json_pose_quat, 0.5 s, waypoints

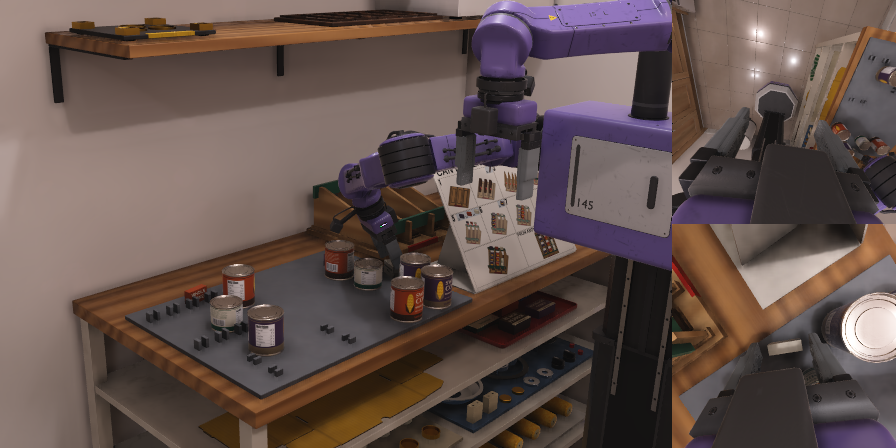R 121 -535 936, -38 16 -91, 40 92 0, 68. L 489 -17 1288, 0 0 -100, 0 -100 0, 94. Base. Camera 1445 635 1599, -66 -68 -31, -72 70 1
{"right": {"position": [0.121, -0.535, 0.936], "rotation": [0.206, -0.198, -0.957, -0.043], "gripper": 0.068}, "left": {"position": [0.489, -0.017, 1.288], "rotation": [0.000, -1.000, 0.000, 0.000], "gripper": 0.094}, "base": [0.000, 0.000, 0.000]}

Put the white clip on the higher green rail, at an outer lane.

{"right": {"position": [0.121, -0.535, 0.923], "rotation": [0.205, -0.198, -0.958, -0.043]}}
